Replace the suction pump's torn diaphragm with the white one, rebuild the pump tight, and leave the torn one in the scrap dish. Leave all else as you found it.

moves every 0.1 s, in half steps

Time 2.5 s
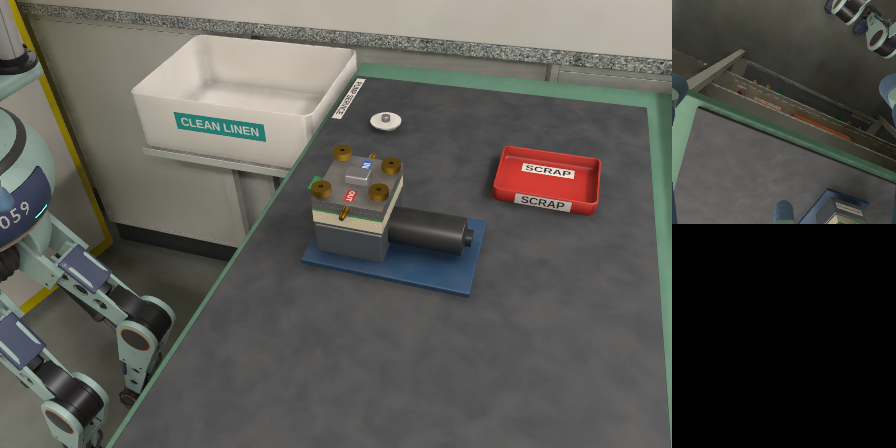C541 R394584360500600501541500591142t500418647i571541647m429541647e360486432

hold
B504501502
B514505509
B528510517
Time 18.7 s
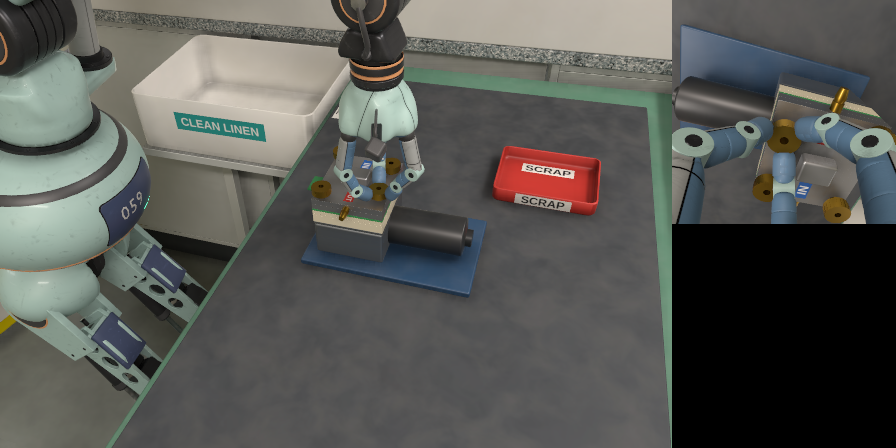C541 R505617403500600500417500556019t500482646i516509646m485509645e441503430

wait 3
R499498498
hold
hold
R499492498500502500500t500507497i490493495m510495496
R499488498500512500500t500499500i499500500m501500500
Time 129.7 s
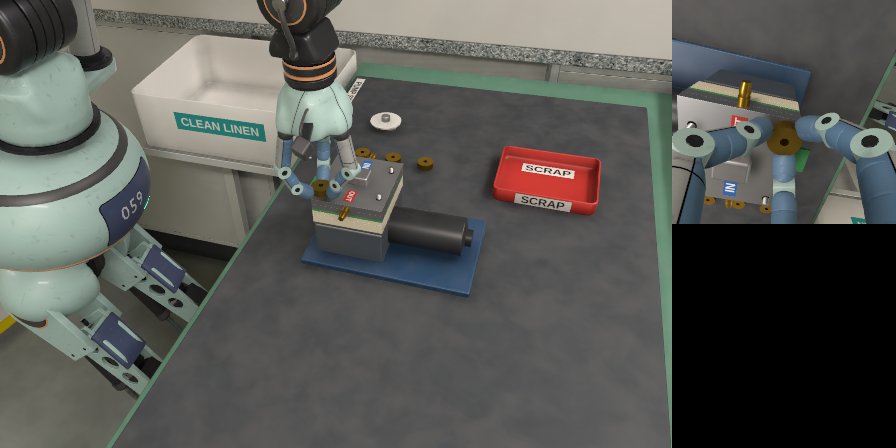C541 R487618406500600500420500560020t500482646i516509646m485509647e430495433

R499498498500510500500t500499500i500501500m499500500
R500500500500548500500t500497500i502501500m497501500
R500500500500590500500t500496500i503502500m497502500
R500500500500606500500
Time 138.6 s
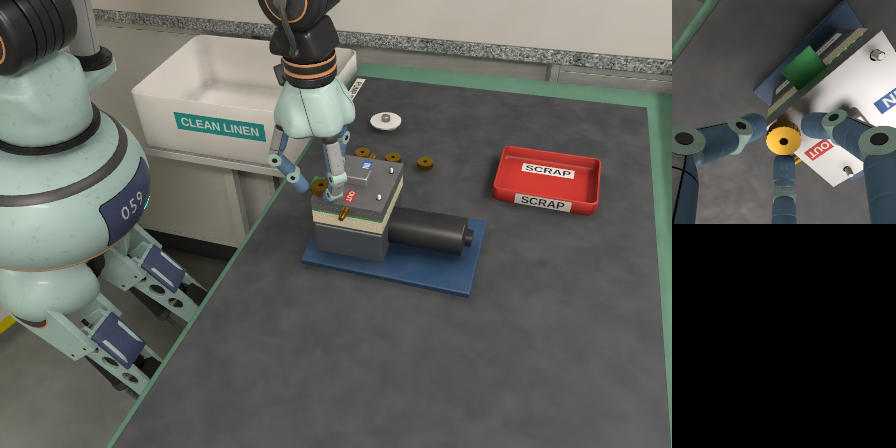C541 R487617406499600500599500484031t500476646i520511646m480512647e430495433

R500500500502610499500
R500500500500612500500
R500500500500608500500
R500500500500608500500
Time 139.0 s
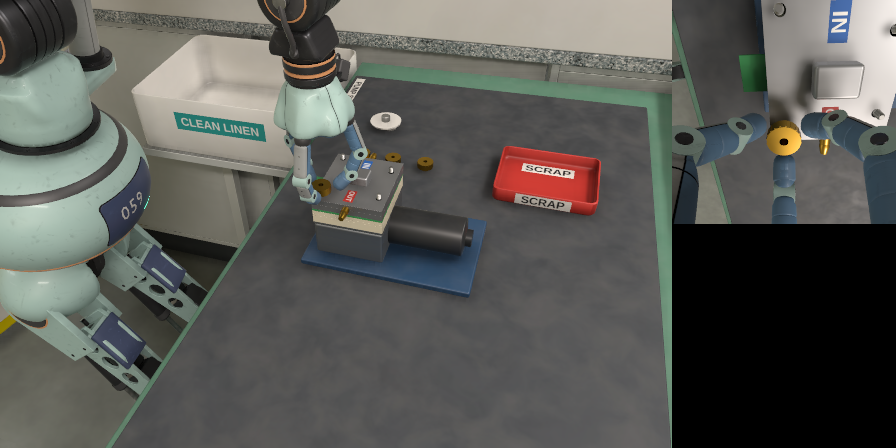C541 R487617406500600500554500416031t500476646i520511646m480512647e430495434

R499500498500610500500
R500500500500612500500
R500500500502610499500
R500500500502610499500
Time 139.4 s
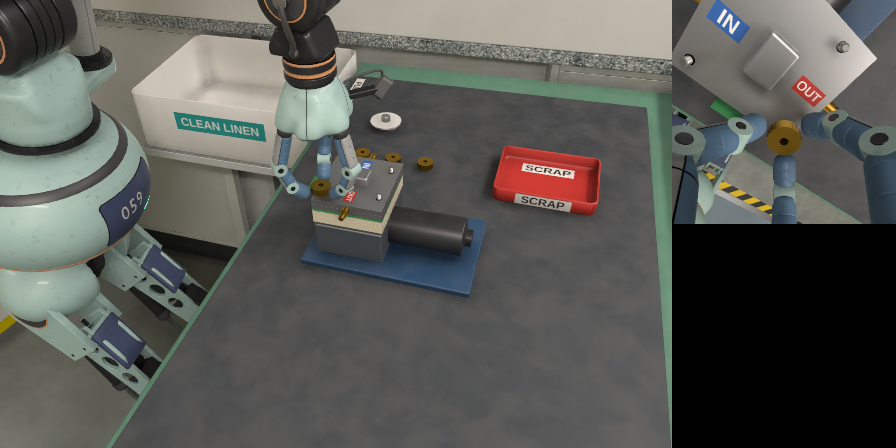C541 R487617406500600500475500403031t500476646i520511646m480512647e430495433

R500500500500610500500
R500500500500612500500
R500500500500612500500
R500500500500604500500
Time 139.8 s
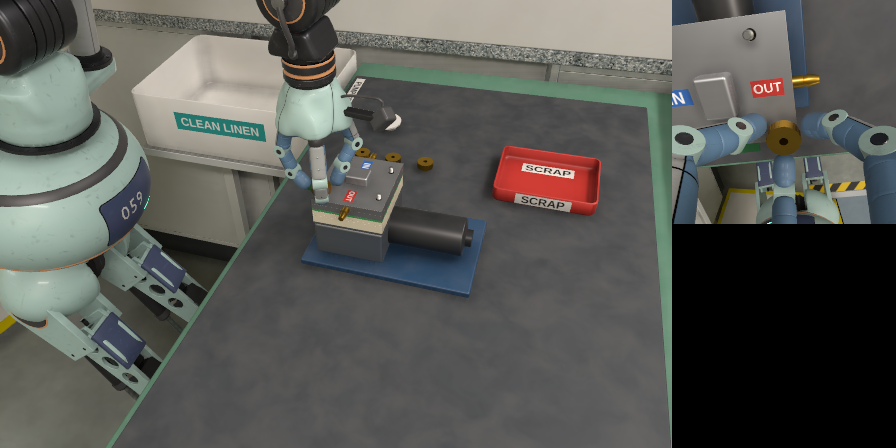C541 R487617406500600500411500454031t500476646i520511646m480512647e430495433

R500500500500566500500
hold
hold
hold
hold
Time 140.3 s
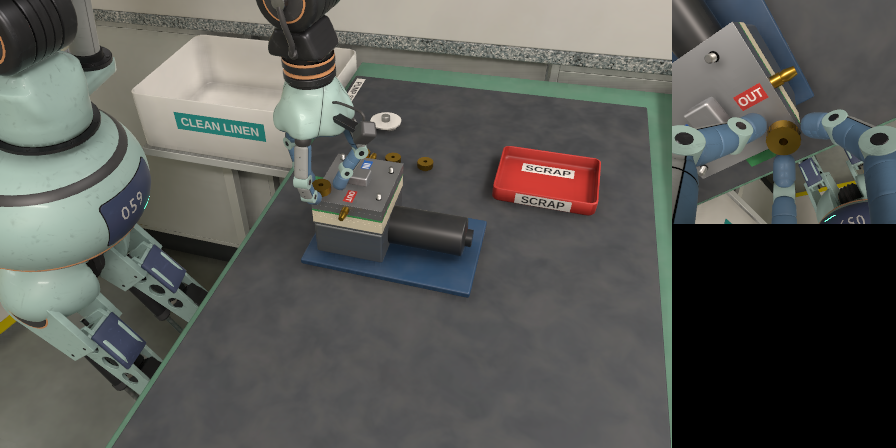C541 R487617406500600500402500481031t500476646i520511646m480512647e430495433

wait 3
R500502500t500505500i496498500m505497499
R500502500500498500500
R500500500500496500500t500505500m505497500
R500500500500488500500t500500501i496498500m501499500
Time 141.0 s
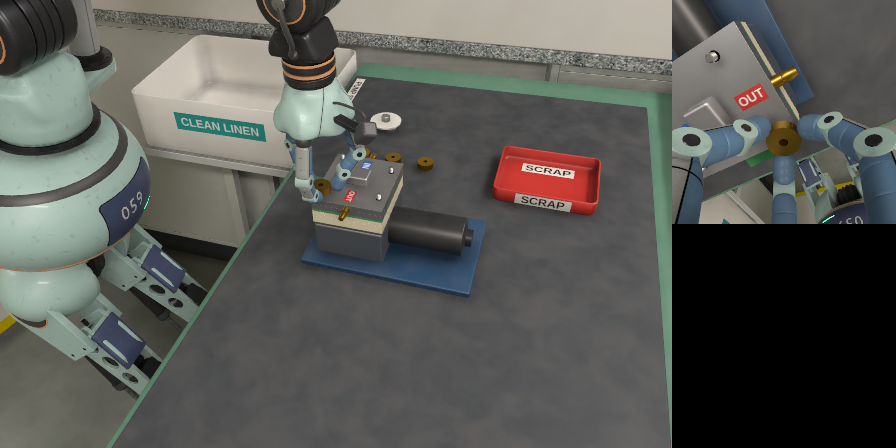C541 R487617406500600500402500480023t500480647i517510646m483510647e430495433

R500500500500450500500t500499500i496498500m499500500
R500500500500412500500t500504498i497498498m504497498
R500500500500396500500t500511495i490494494m512493494
R501500502500388500500t500516492i483489489m519489489
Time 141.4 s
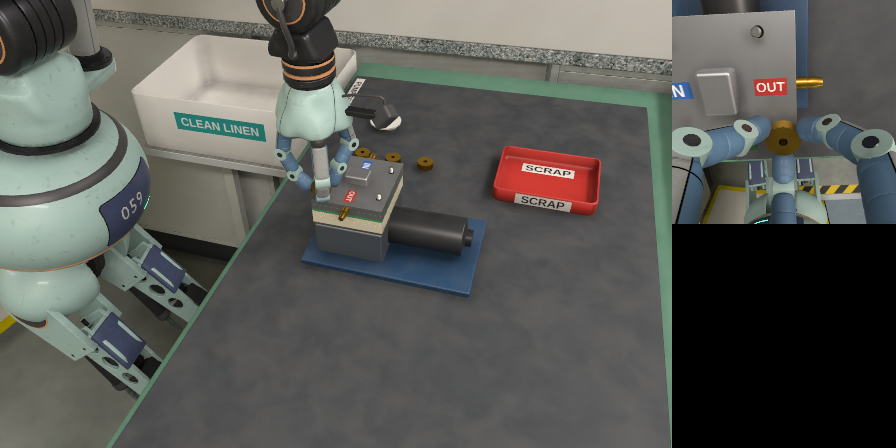C541 R487617406500600500428500431021t500481646i515510646m484509646e430495433

R501498502500388500500t500517492i481488488m520489488
R500498500500390500500
R500498500499390498500t500515493
R500498500499390498500
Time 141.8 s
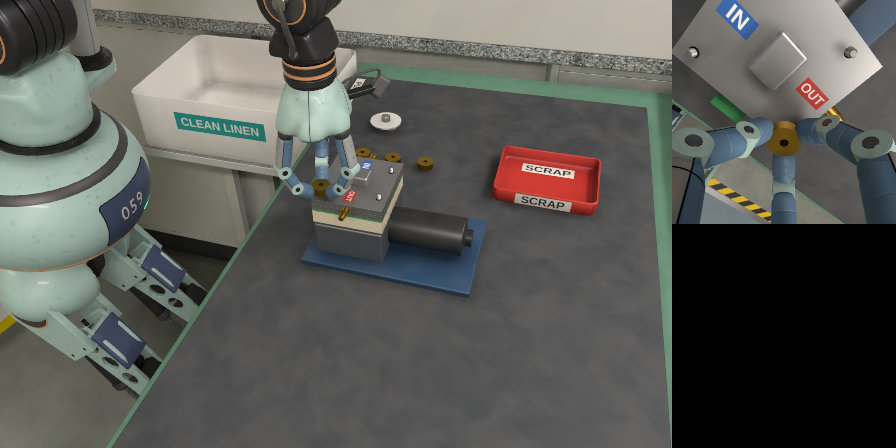C541 R487618406500600500503500400019t500482646i515510646m485509646e430495433

R500498500498390501500
R500498500498390501500
R500498500500390500500
R500498500500390500500
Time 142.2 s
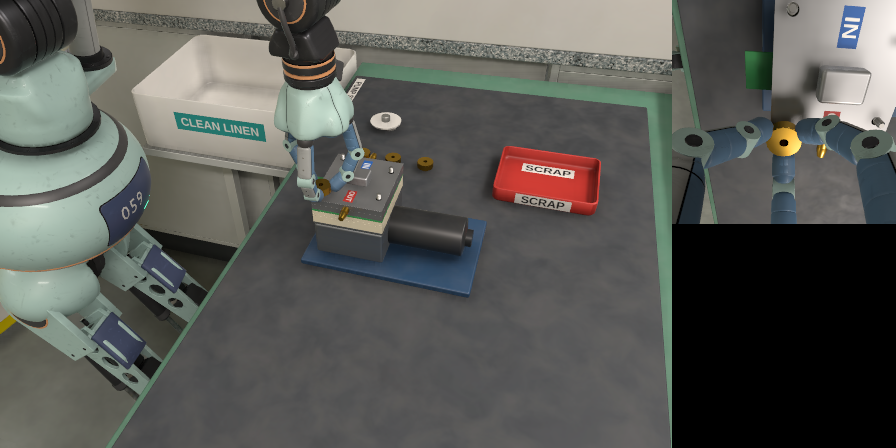C541 R487617406500600500570500428019t500482646i514510646m485508646e430495433

R500498500500390500500
R500498500500390500500
R500498500498392501500i483488489m520490488
R500498500498390501500
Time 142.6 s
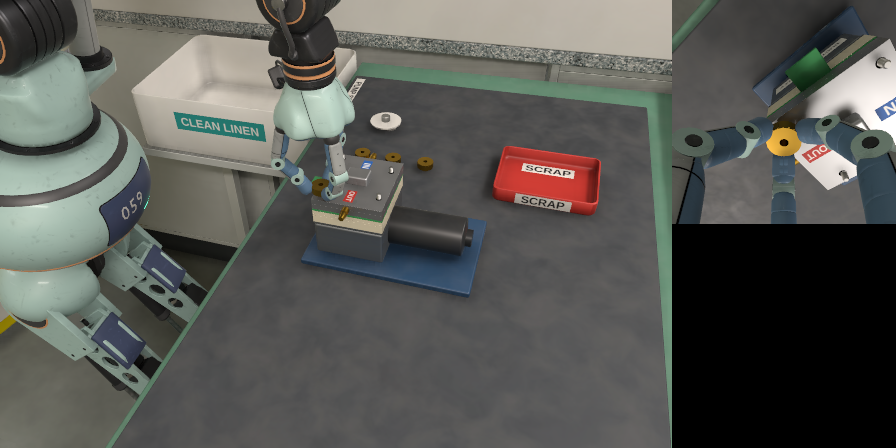C541 R487617406500600500600500502019t500482646i515510646m485508646e430495433

R500498500500390500500
R500498500500390500500
R500498500500390500500
R500498500500388500500
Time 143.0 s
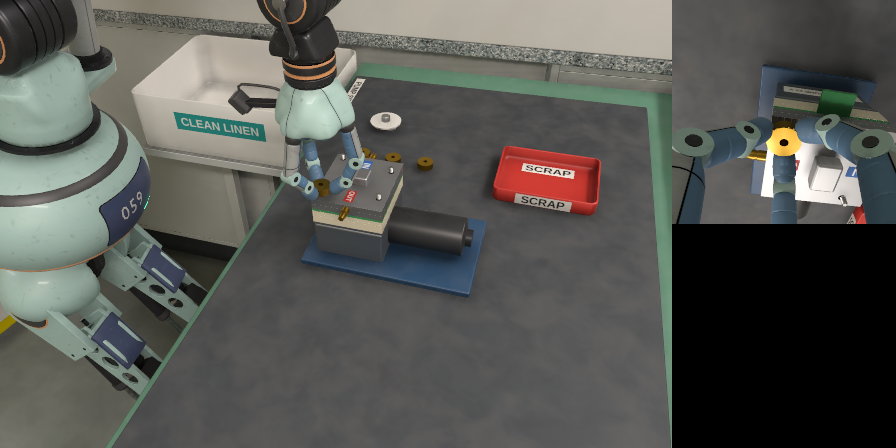C541 R487617406500600500557500582019t500482646i515509646m485509646e430495433

R500498500499390498500
R500498500499390498500
R500498500498390501500
R500498500498390501500
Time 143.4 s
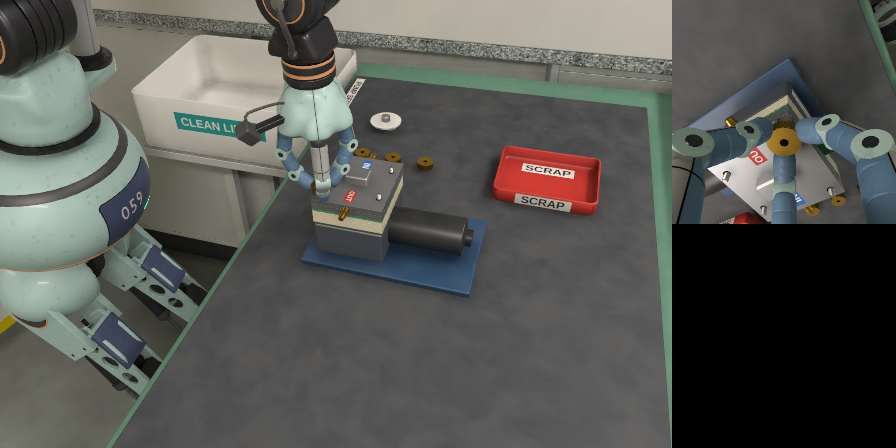C541 R487617406500600500477500597019t500482646i515509646m485509646e430495433

R500498500500390500500
R500498500500396500500
R500498500500436500500
R500498500500476500500
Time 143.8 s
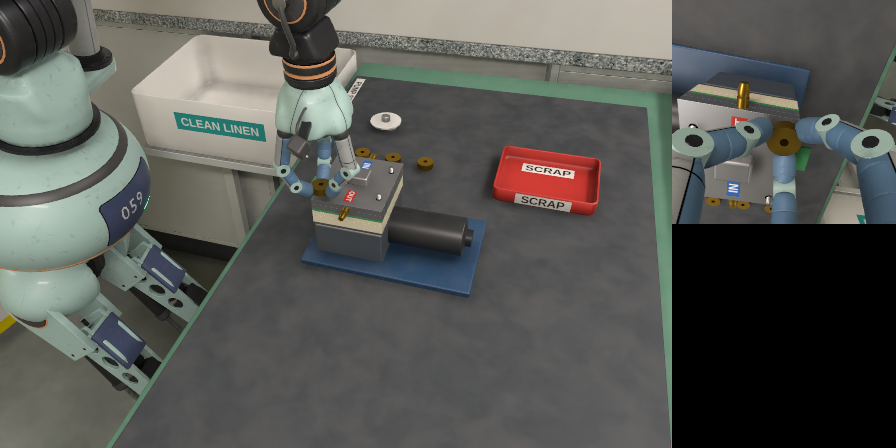C541 R487617406500600500420500561019t500482646i515509646m485509646e430495433

Rt500513494i485490491m517491490
Rt500510496i488492494m514493493
hold
hold
Ri487491493
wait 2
R500498500500502500500t500505498i493496497m507496497
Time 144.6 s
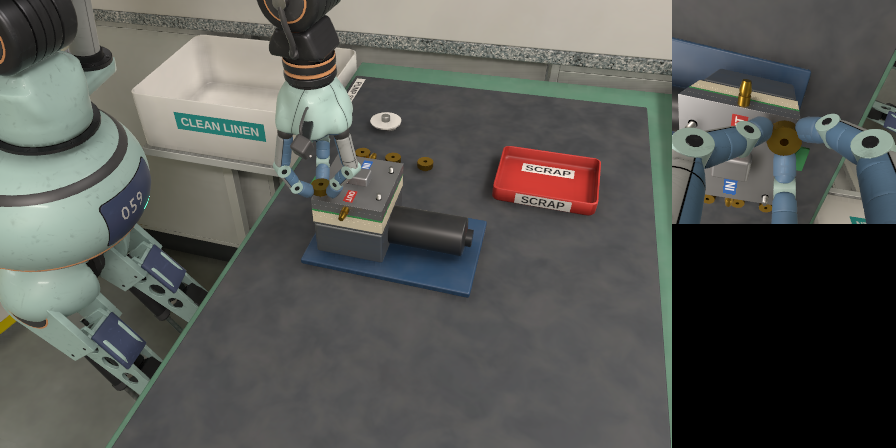C541 R487617406500600500419500559020t500482646i515510646m485509646e430495433

R500498500500512500500t500501500i499500500m501500500
R500498500500550500500t500498500i502501500m498501500
R500500500500590500500t500496500i503502500m496502500
R500500500500606500500
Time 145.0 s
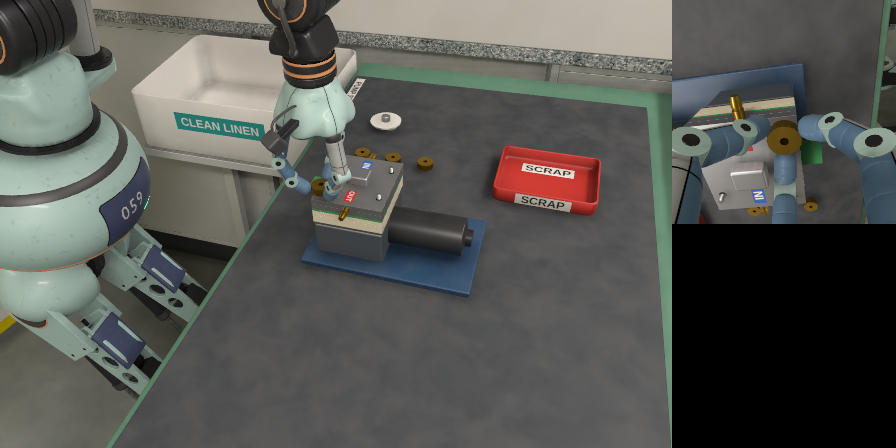C541 R487617406500600500455500589026t500479647i518511647m482511646e430495434

R500500500500610500500
R500500500500610500500t500499500i501501500
R500500500502610499500t500499500i501500500m499500500
R500500500502610499500i501500500m499500500
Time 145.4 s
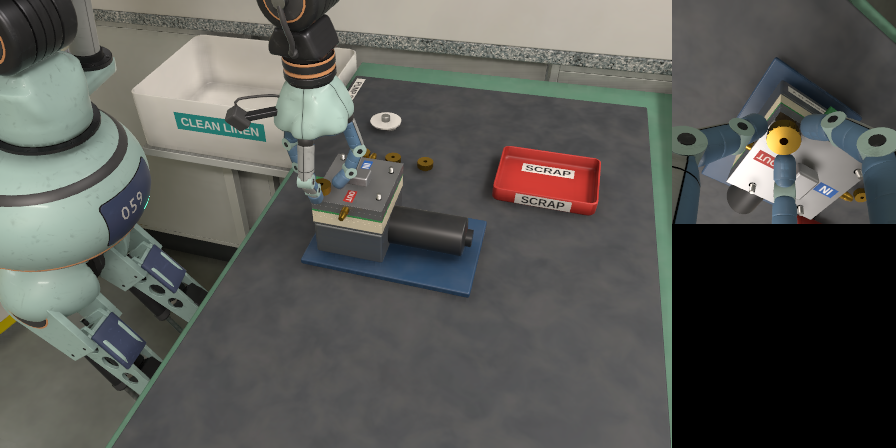C541 R487617406500600500536500593029t500477647i519512647m481512646e430495434

R500500500500610500500i501500500
R500500500500610500500
R500500500500610500500
R500500500502612499500
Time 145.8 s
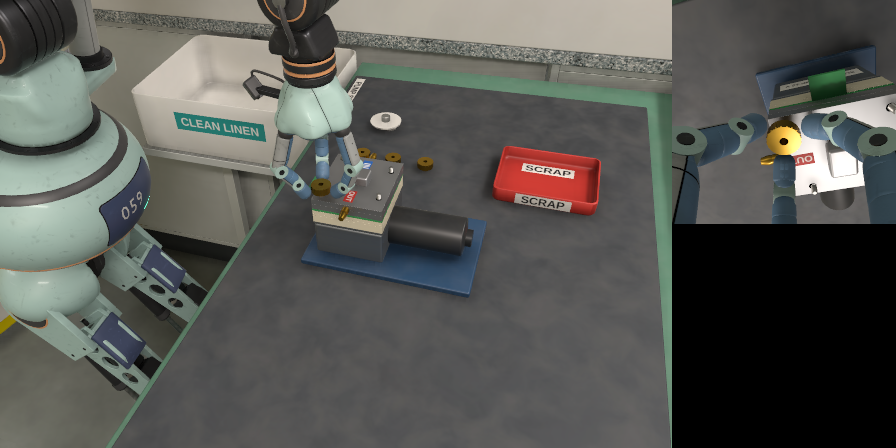C541 R487617406500600499593500536030t500477647i520512647m480512646e430495434

R500500500502610499500
R499500498501610502500
R500500500501612502500
R500500500502612499500
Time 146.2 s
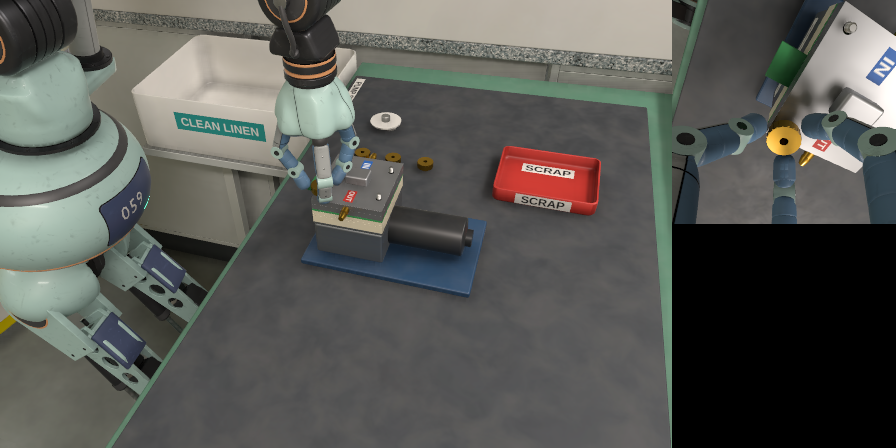C541 R487617406499600500593501464030t500477647i520512647m480512646e430495433

R500500500502610499500
R500500500500610500500
R500500500500610500500
R500500500500610500500
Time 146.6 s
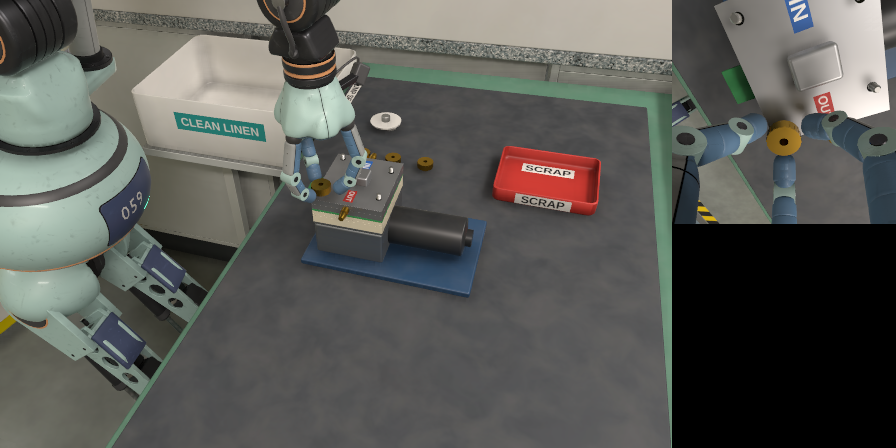C541 R487617406500600500536500407030t500477647i520512647m480512646e430495433

R500500500500610500500
R500500500500610500500
R500500500500610500500
R500500500500608500500
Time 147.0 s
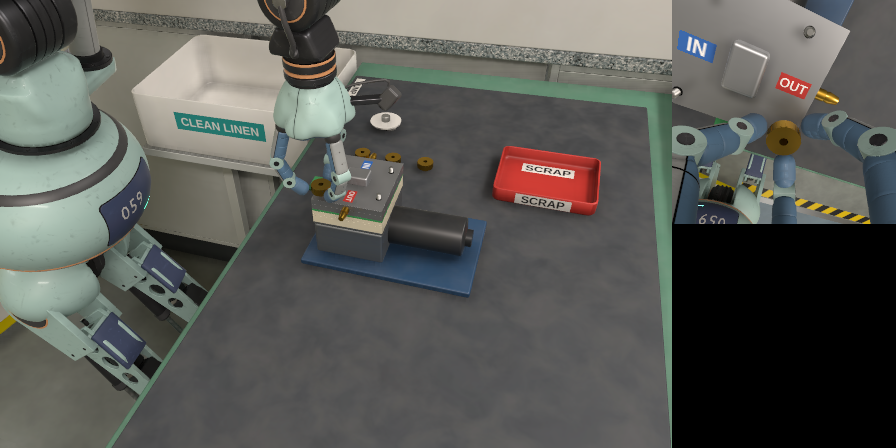C541 R487617406500600500446500416030t500477647i520512647m480512646e430495433

R500500500502602499500
R500500500500564500500
R500500500500524500500
hold
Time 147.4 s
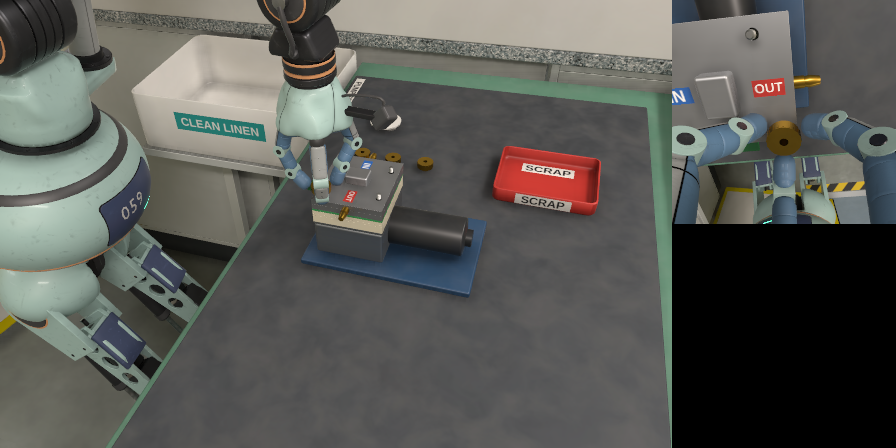C541 R487617406500600500418500443030t500477647i520512647m480512646e430495433

hold
R500500500500498500500t500505500i496497500m504497500
R500500500500496500500
R500500500500496500500t500505500i496497500
